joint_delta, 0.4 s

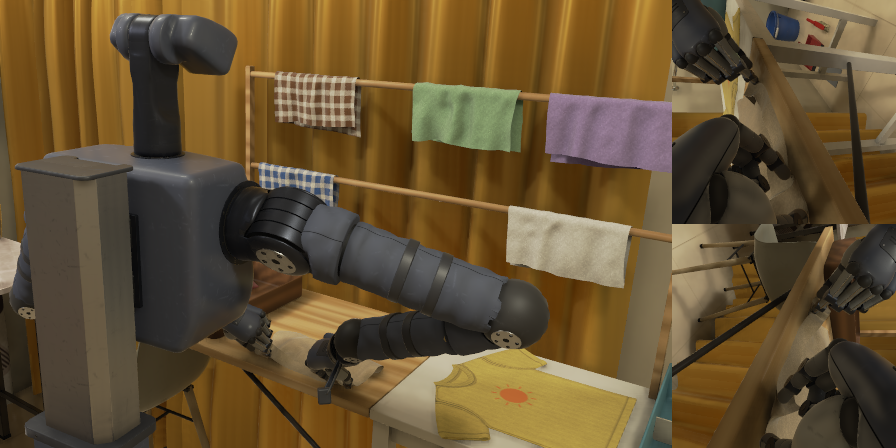R joints 41 75 -99 138 -19 -32 19, 333 -182 21, 62 -7 -78, 12 99 0, 17, tips 15 25 124, 15 70 126, 7 43 73, -10 41 66, -21 39 59. L joints 11 38 -56 130 -159 50 138, 362 22 21, 62 -7 -78, 12 99 0, 16, tips 15 -25 124, 15 -69 126, 7 -43 74, -9 -41 66, -21 -40 59. Torso joints 703. Base. Camera -715 -689 680, 86 43 -28, 46 -89 4

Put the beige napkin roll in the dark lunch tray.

R580526474521679524406501t500500500i500499500m500501501r500500500l500500500 L533499514519575568519501t500499500i500500500m500501499r500500501l500500500 B500500500
